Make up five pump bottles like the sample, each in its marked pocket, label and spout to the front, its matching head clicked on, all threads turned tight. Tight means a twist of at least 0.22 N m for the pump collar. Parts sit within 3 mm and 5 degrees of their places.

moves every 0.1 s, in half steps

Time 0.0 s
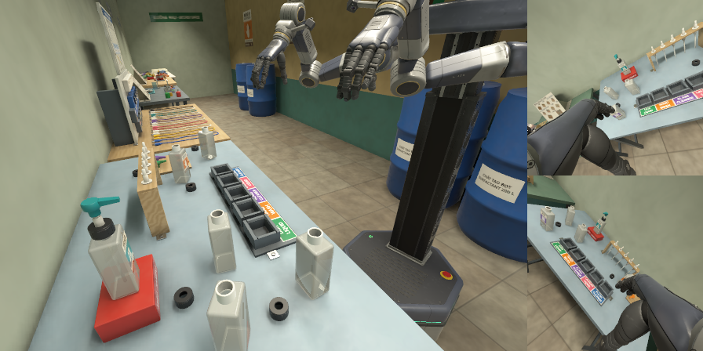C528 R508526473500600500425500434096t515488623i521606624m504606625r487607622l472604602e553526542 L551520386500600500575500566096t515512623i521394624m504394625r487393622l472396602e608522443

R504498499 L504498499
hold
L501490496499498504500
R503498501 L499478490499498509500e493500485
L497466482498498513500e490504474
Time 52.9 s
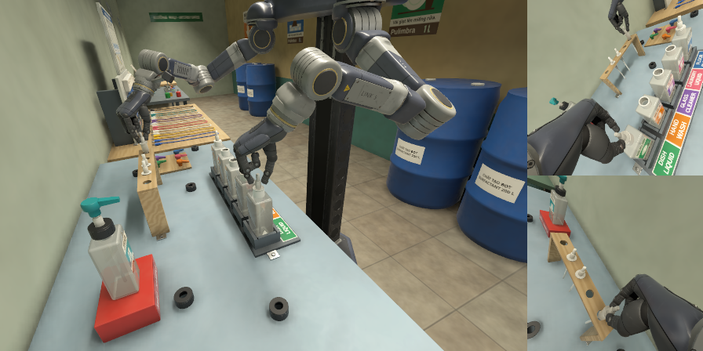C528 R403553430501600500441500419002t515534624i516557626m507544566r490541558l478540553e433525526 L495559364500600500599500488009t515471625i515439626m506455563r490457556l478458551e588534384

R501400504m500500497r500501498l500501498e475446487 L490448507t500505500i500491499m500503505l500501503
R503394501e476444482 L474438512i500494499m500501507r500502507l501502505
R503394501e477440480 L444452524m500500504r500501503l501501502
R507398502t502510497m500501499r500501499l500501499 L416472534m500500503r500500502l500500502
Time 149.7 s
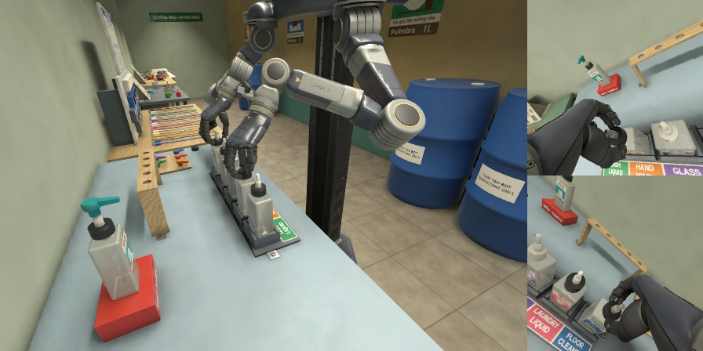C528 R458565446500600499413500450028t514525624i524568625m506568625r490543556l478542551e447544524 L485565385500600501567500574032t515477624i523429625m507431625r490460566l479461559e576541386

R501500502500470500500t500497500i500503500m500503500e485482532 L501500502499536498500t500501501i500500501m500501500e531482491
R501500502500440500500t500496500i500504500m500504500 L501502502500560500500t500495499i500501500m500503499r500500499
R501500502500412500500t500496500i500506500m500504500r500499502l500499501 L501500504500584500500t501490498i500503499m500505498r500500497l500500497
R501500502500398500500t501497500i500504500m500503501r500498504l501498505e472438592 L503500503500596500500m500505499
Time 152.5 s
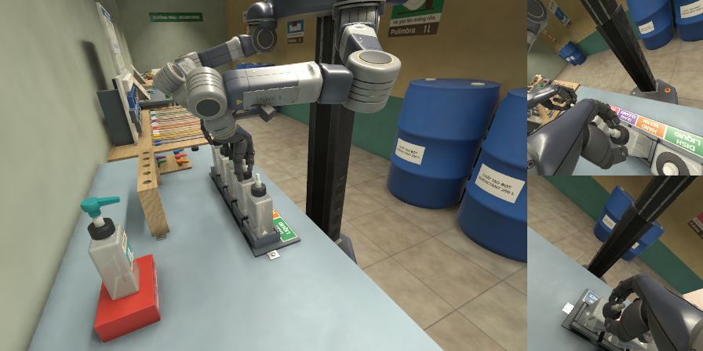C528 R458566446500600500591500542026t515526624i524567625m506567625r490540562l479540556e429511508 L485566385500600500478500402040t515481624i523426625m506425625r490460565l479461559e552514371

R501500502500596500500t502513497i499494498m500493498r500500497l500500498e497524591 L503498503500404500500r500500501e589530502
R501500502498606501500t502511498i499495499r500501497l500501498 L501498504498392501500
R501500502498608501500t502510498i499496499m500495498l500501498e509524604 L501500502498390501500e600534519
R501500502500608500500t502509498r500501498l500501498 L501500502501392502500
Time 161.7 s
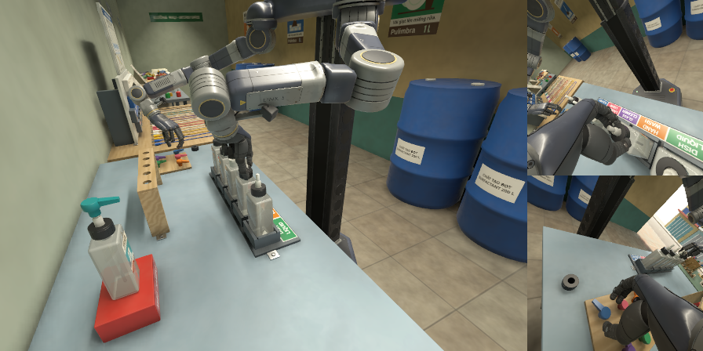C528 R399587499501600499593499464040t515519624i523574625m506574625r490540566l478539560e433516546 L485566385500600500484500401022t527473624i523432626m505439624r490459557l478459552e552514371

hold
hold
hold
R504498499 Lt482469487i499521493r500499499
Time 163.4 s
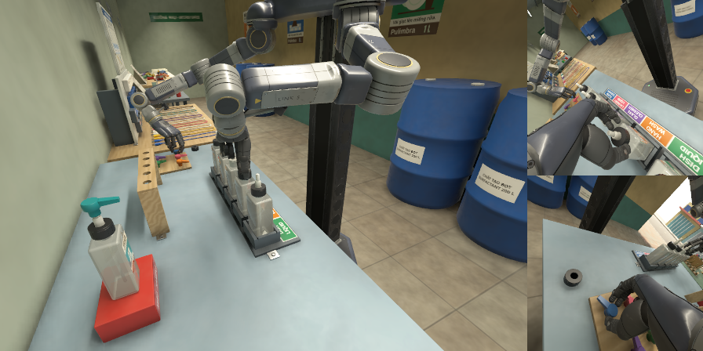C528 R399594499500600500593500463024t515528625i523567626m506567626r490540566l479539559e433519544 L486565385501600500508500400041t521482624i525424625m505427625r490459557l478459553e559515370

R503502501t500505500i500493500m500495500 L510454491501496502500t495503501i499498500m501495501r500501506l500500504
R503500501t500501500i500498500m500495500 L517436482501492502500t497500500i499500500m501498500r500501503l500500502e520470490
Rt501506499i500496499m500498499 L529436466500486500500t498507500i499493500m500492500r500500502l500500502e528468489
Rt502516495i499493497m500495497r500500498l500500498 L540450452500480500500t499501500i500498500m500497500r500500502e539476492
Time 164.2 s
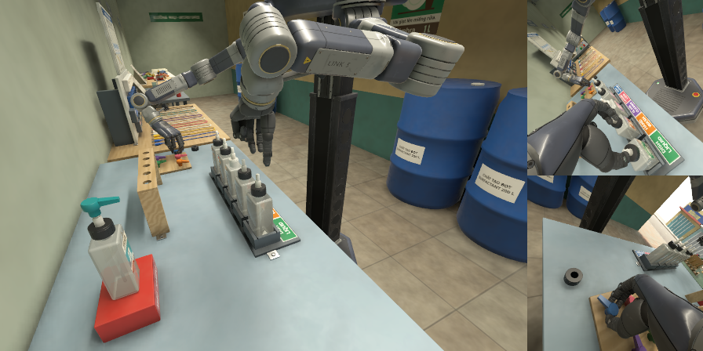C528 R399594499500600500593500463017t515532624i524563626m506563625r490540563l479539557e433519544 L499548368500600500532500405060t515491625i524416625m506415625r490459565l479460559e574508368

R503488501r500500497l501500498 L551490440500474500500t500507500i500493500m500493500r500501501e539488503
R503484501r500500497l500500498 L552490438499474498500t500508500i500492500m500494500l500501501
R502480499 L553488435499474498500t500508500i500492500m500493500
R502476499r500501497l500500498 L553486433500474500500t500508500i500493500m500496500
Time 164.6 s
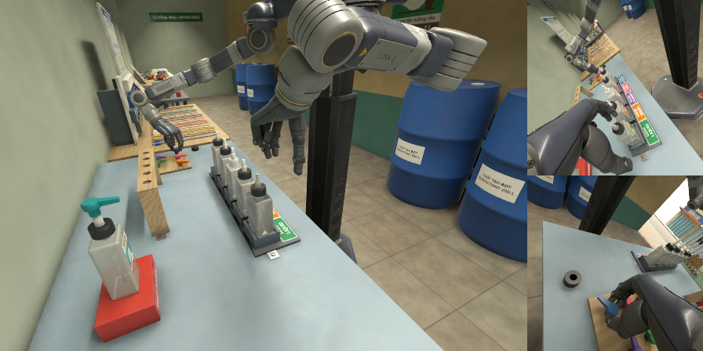C528 R399591499500600500593500463017t515532624i524563626m505563625r490540559l479540554e433518545 L510546354500600500550500414080t515501625i524405626m506407625r490460566l479461560e583506370

R509476495500502500500e496486508 L547488443500476500500t500507500i500494500m500492500
R519476486499504498500 L537492457500482500500i500496500
R537468470500508500500t502522492i498486495r499501499l500501499 L522496476498490501500i500498500
R559456448500514500500 L508498493
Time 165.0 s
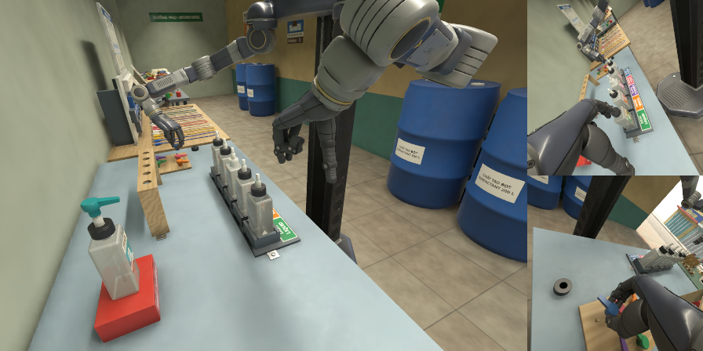C528 R402587497500600500592500461017t515532624i524563626m505563625r490541557l479540553e434516549 L518544345500600501562500421093t515508624i524399625m506400625r490460566l479461560e587505371

R574446435500518500500e512496532
R582442428497520499500r500501499l500501499e510494526 L501498502
R586442427497522499500e508498519
R588442425499522498500e502498506
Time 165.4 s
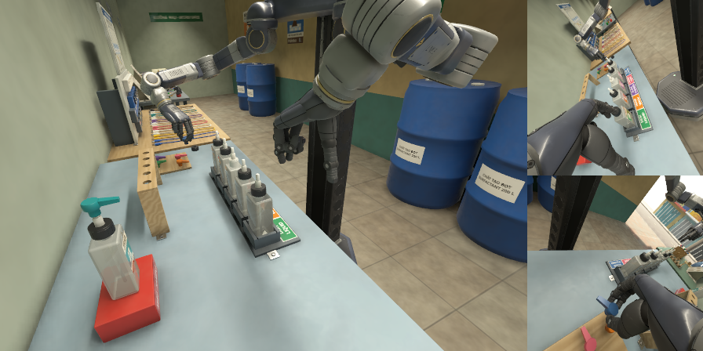C528 R421574480500600500585500447016t514532624i525563626m505562625r490542556l478541551e436515555 L518544344500600500562500421094t515508624i524399625m506399625r490460566l479461560e587505371

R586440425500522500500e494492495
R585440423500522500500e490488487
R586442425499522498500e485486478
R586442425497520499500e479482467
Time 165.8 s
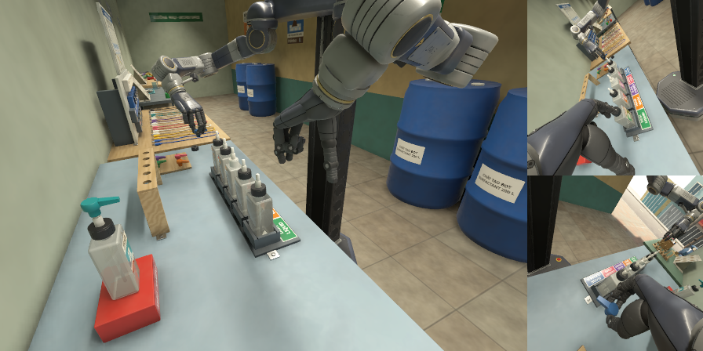C528 R437562466500600501576501435016t514532624i525563626m505562625r490542556l478541551e434512552 L518544344500600500562500421094t515508624i524399625m506399625r490460566l479461560e587505371

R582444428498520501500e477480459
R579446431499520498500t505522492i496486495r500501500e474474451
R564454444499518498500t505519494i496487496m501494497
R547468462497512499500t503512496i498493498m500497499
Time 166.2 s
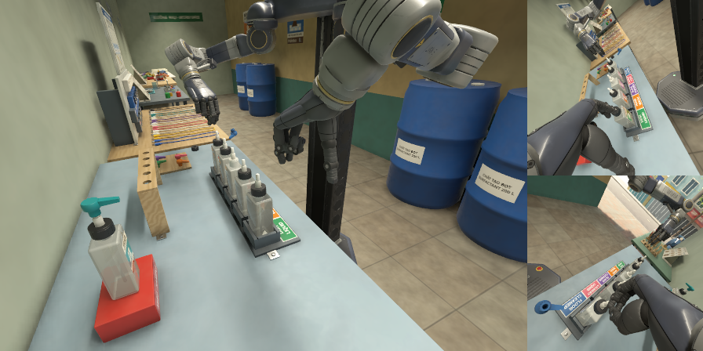C528 R454550450500600500566500425000t516546620i523554623m505554622r490543556l478541551e429507543 L518544344500600500562500421094t515508624i524399625m506399625r490460566l479461560e587505371

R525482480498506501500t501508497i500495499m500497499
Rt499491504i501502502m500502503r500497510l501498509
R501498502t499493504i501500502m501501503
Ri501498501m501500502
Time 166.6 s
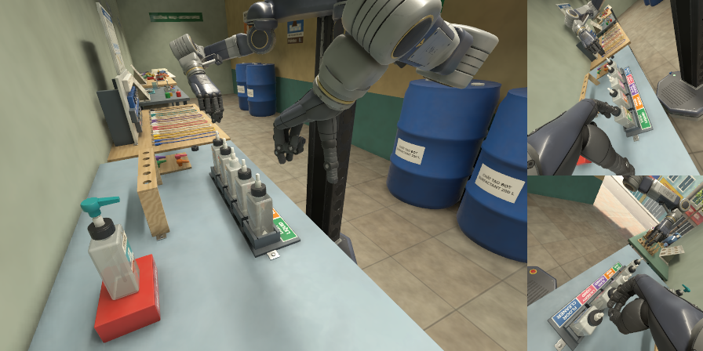C528 R459547446500600500563500422000t515541623i523556625m506556625r490540564l479539558e428505540 L518544344500600500562500421094t515508624i524399625m506399625r490460566l479461560e587505371

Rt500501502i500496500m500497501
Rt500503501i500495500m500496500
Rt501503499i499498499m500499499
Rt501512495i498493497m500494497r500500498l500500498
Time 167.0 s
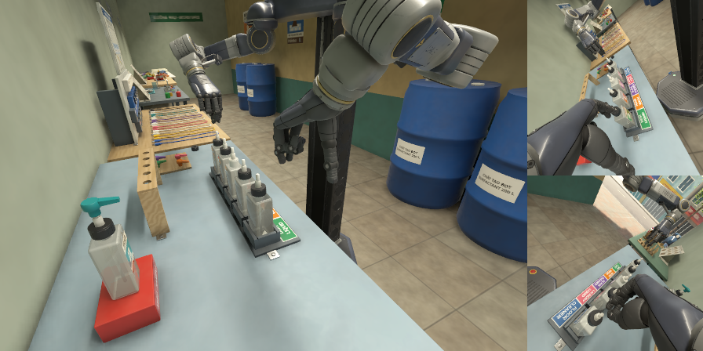C528 R459547446500600500563500422000t515541625i524551626m506553625r490540566l479539560e428506540 L518544344500600500562500421094t515508624i524399625m506399625r490460566l479461560e587505371

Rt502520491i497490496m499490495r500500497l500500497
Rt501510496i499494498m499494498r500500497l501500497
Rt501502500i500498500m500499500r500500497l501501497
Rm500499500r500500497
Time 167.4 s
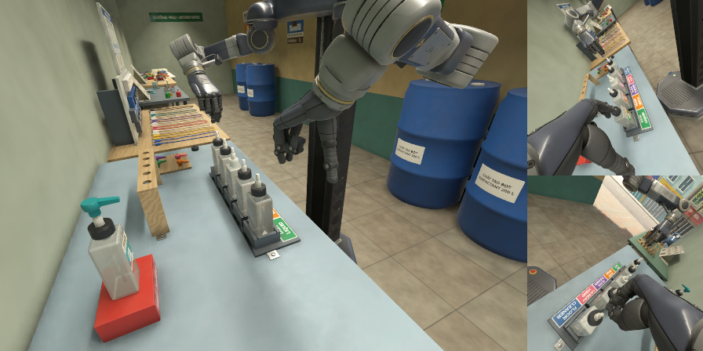C528 R459547446500600500563500422000t515543623i523550625m506551624r490540563l479540557e428506540 L518544344500600500562500421094t515508624i524399625m506399625r490460566l479461560e587505371

Rl500500498
Ri500498499l500500498
Rt500497501i501508502m499496496r500501499
Rt500480503i500526504m498488482r500501501
Rt498463502i495543501m499487465r500500502l500500502
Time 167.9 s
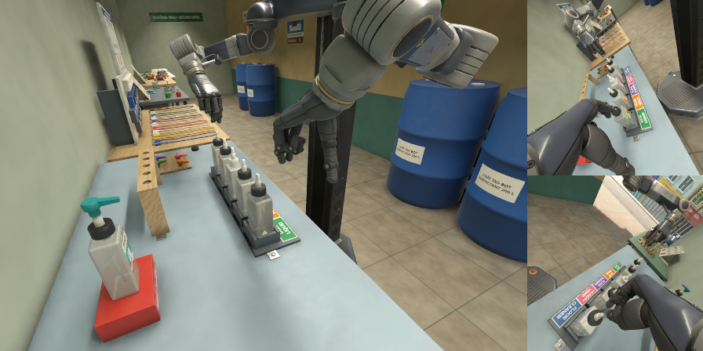C528 R459547446500600500563500422002t515536626i525561628m505546619r490541560l479540554e428506540 L518544344500600500562500421094t515508624i524399625m506399625r490460566l479461560e587505371

Rt498458499i493541497m500496459r500500504l500500503
Rt501468497i494527495r500500505l500500503
Rt502479496i495514496m501505486r500500502l500500502
Rr500500502l500500502
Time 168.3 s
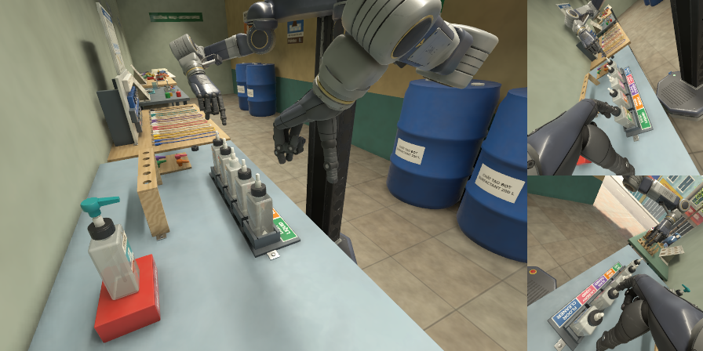C528 R459547446500600500563500422062t515495625i518601625m505541578r490540565l479540557e428506540 L518544344500600500562500421094t515508624i524399625m506399625r490460566l479461560e587505371

hold
hold
R498494513l501499501 L508498506
R491488526499500503500t500505501i500495501m501501499r500500499 L516498510
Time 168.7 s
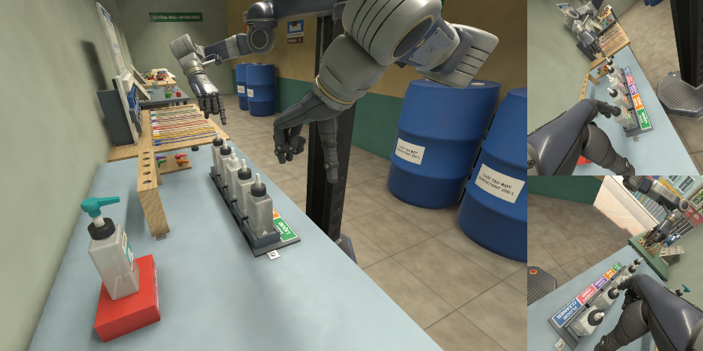C528 R459547447500600500563500422071t515488623i515606624m506543575r490540566l479540559e428506541 L519544344500600500562500421094t515508624i524399625m506399625r490460566l479461560e588505371

R485478545498502507500t500503501i500497501r499500500 L530498516
R478472563499502509500t500506501i500494501 L541498523
R469464583497502511500t500505501i500494501e529480579 L553498528
R461460596498502515500t500510502i500489502m500500498r500500498l500500498e540478594 L562498531
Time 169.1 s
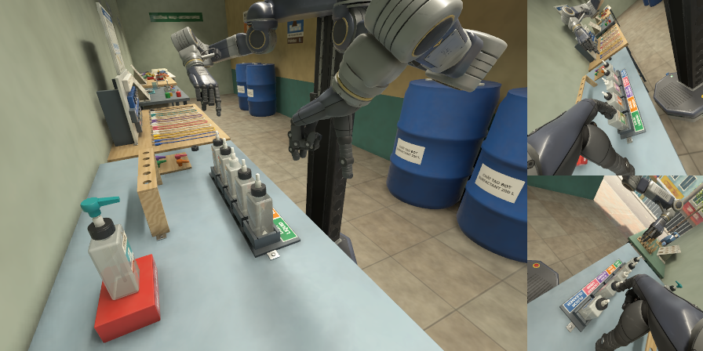C528 R453541459493600498562503422061t516495625i515598625m507544574r489540566l479539559e433503554 L527544348500600500562500421094t515508624i524399625m506399625r490460566l479461560e596508375

R455458604497504518500t500504500i500496500m499500500r501500500l500500501e553482597 L571498534e561500534
R452460607496504520500i500497499l500500501e565490595 L575498538e569484539
R450462608496504522500r500500501e573496588 L577498539e568484544
R448466608496506522500t499502499i499496499m500500501e581502579 L579500538
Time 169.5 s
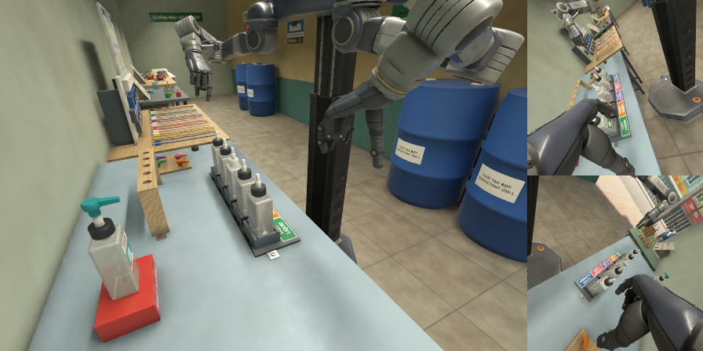C528 R442532482478598495559509419054t516499625i515592625m506544574r490540566l479539560e447501576 L543544356500600499562500421094t515508624i524399625m506399625r490460566l479461560e611506383

R445470607497506524500i499496500e587508569 L578500536e555502548
R443472608496506526500t500507500i500493501e587514559 L576500537e554484552
R441476608496508528500t500505500i500495500e587532544 L571500534e551478551
R441482608495508531500t500505500i500495500e572574517 L566498532e542488548
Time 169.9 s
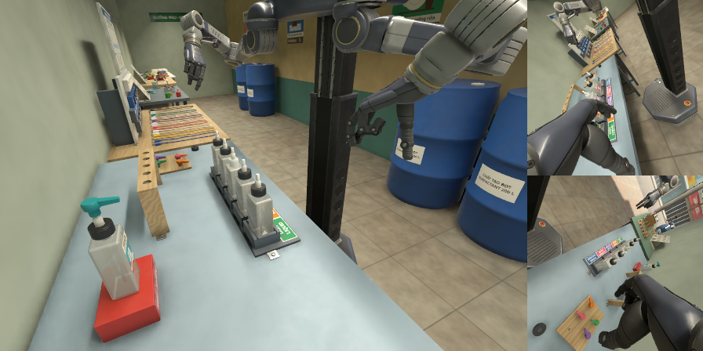C528 R431527502462592493553515417046t515504624i515586626m506544574r490540566l479539560e467505589 L557544363500600499562500421094t515508624i524399625m506399625r490460566l479461560e623504395

R441486606496510533500t500504500i500496500e555608489 L556498526e533492540
R439492607496512535500t500508500i500495500e546608473 L546500521e519518534
R439500607495514537500t500504500i500496500e542606460 L532500515e501550523
R441508608495518539500t500507500i500495500e534610441 L520500511e489562512
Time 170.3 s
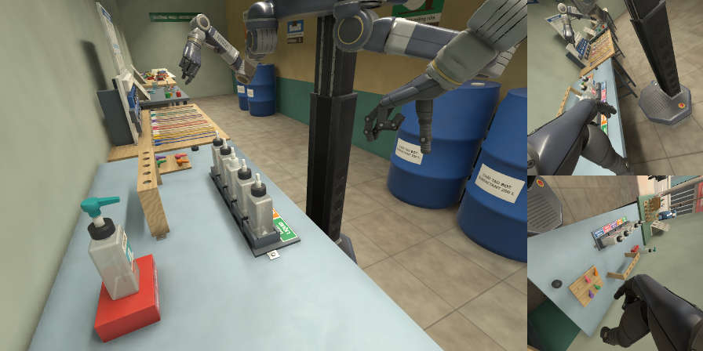C528 R415523528437577493539524411035t515512624i515580625m506544574r490540566l479539560e478528584 L569544368499600500562500421094t515508624i524399625m506399625r490460566l479461560e627509403

R449518606497522543500t500503500i500496500e530612422 L510500505e489540504
R457532603497526543500t500507500i500495500e531610404 L505500503501500497500
R478550593495530539500t500504500i500495500e539606383
R503566579496536535500t500504500i500495500e549598361
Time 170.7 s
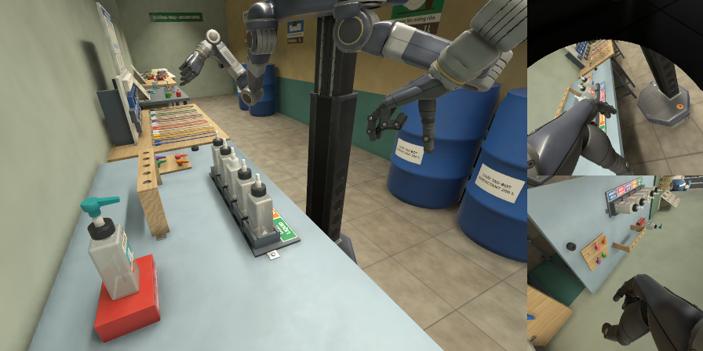C528 R406529550416554504514528405027t515518624i515574625m506544574r490540566l479539560e485552564 L571544369500600500562500421094t515508624i524399625m506399625r490460566l479461560e626514404

R537578553494540523500t500504500i500496500e553584341 L500500500
R568586529493538511500t500504500e554562330
R586584509491534499500t500501500i500498500e555536339
R596578498488532489500t501506499i501492499m500500499r500500499l500500499e555514359
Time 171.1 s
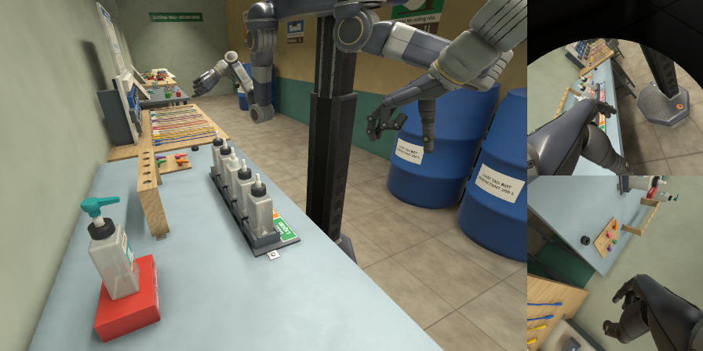C528 R418546558414545525485523404021t515521624i515571625m506544574r490540566l479539560e497565530 L570544369501600500562500421094t515508624i524399625m506399625r490460566l479461560e626514404

R600574490486528483500t500503499i500497499m501500500r501500500
R603570487483524480500t500501500i500502500m501500500r500500501e565488400
R603566487481524479500m500500501r500500501e571480417
R602564483480520477500i499503501l500500501e574472429
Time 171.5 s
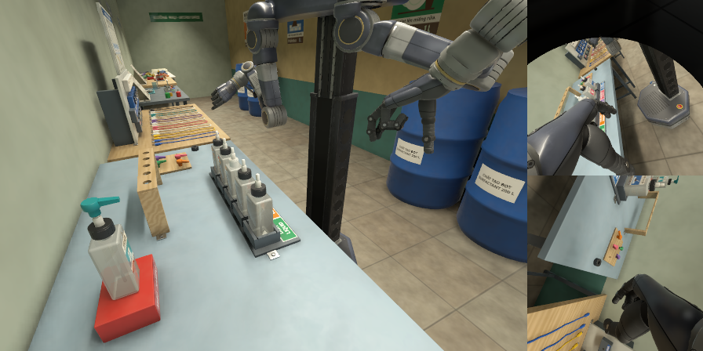C528 R441561556427559534468515406019t515523624i516570625m507544574r490540566l478539559e511563507 L570544369501600500562500421094t515508624i524399625m506399625r490460566l479461560e626514404

R602562483480520475500e566468437
R602562483478518476500e562464445
R602562483475518474500e567462458
R600562486473518473500e580454473
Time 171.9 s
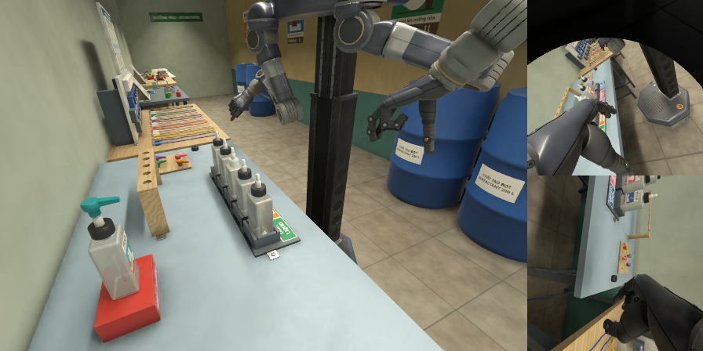C528 R464575552444576532458507410020t515523624i515571626m506544575r490540566l478539560e526555495 L571544369501600500562500421094t515508624i524399625m506399625r490460566l479461560e626514404

R599564488473516473500e582452487
R597566489473516473500e574454494
R598568491472516471500e557464501
R594572494472514469500e541476510
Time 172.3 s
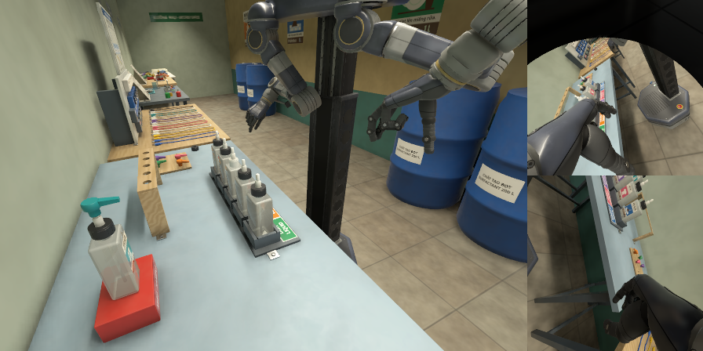C528 R484588549462590522448499414020t515523624i515571626m506544575r490540566l478539560e541546494 L571544369500600500562500421094t515508624i524399625m506399625r490460566l479461560e626514404

R591576495469514468500e530488522
R588580500469514468500e506508525
R583586504470512465500e485526532
R576590508470510463500e471538541
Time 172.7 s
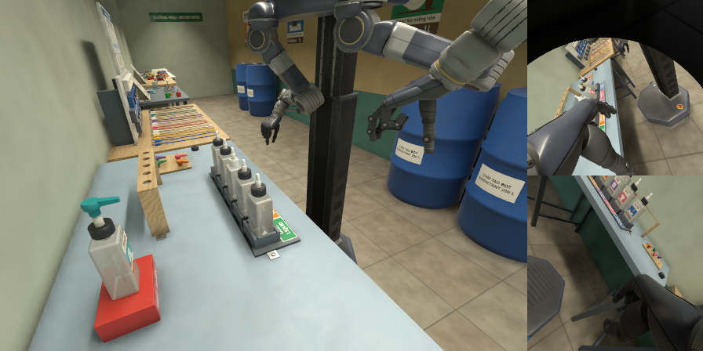C528 R507608548489599501438494422020t515523624i515571626m506544575r490540566l478539560e543547500 L571544369500600500562500421094t515508624i524399625m506399625r490460566l479461560e626514404

R565594513472508463500e460546552
R552596518474508462500e454546560
R536586520479504467500e463536562
R521572521487500471500e476522558
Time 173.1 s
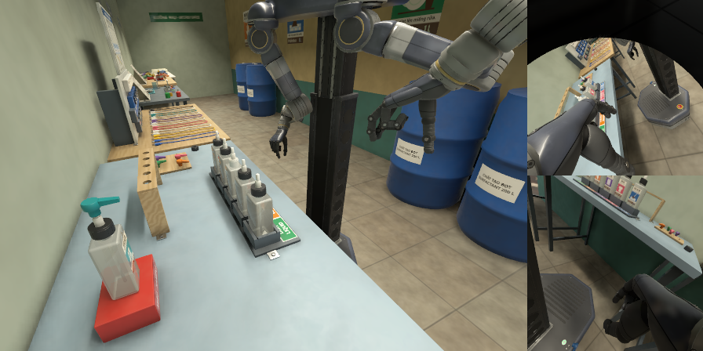C528 R520628550514597480432495427020t515523624i515571626m506544575r490540566l478539560e535556512 L571544369500600500562500421094t515508624i524399625m506399625r490460566l479461560e626514404

R509552516493500479500
R504532511496500487500
R500516506
hold
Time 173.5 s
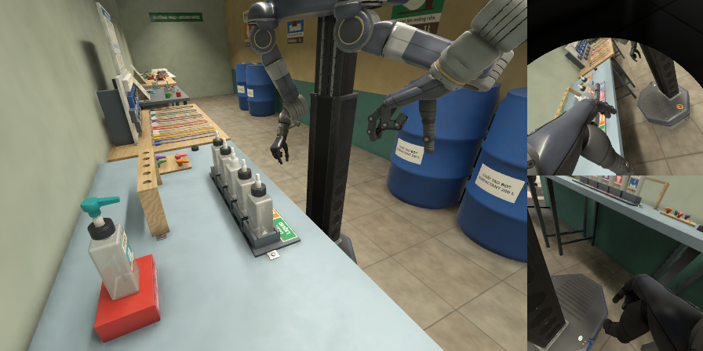C528 R522636552525594476432499427020t515523624i515571626m506544575r490540566l478539560e533558520 L571544369500600500562500421094t515508624i524399625m506399625r490460566l479461560e626514404

hold
hold
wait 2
R497502503 L496498501
hold
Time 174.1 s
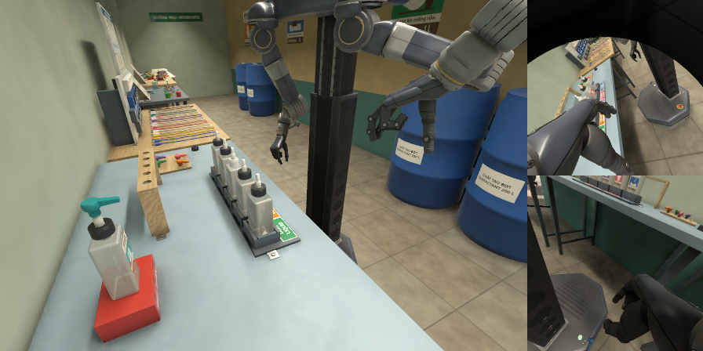C528 R522636552525594477432500427020t515523624i515571626m506544575r490540566l478539560e533558519 L570544369500600500562500421094t515508624i524399625m506399625r490460566l479461560e626514403

R497502503
hold
hold
hold
R501504502 L499502503
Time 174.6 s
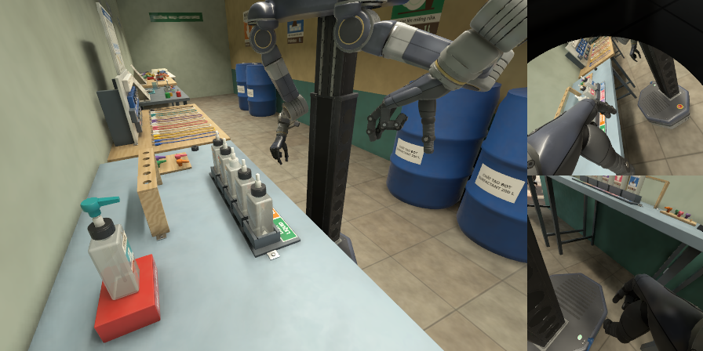C528 R521636552525594477432500427020t515523624i515571626m506544575r490540566l478539560e533558520 L570544369500600500562500421094t515508624i524399625m506399625r490460566l479461560e626514403

R501510502e498510501 L499508503e501512502
R498516501e499520498 L499516503e500520500
R498524501e499528498 L499522503e500526500
R501530502e500532500 L499528503e500530500
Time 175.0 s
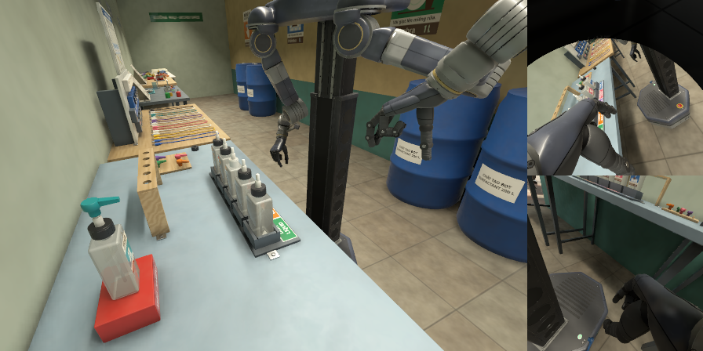C528 R521640552525594477432500427020t515523624i515571626m506544575r490540566l478539560e532562520 L570547369500600500562500421094t515508624i524399625m506399625r490460566l479461560e626517403

R501538502e501538502 L499536503e500538500
R498544501e501542502 L499544503e501544502
R498550501e499542503 L498548501e499546503
R499550503e497540505 L498548501e499546503
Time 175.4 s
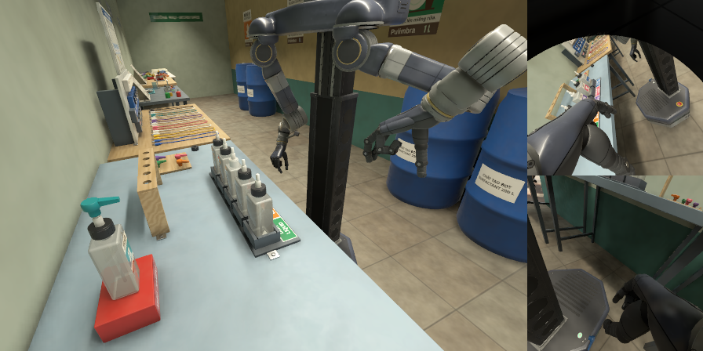C528 R521651552525594477432500427020t515523624i515571626m506544575r490540566l478539560e532570520 L570558369500600500562500421094t515508624i524399625m506399625r490460566l479461560e626527404

R501544502e499540503 L499542503e501542502
R500542500e500540500 L499540503e501540502
R498538501e502540499 L499536503e500538500
R498538501e500540500 L499538503e500540500
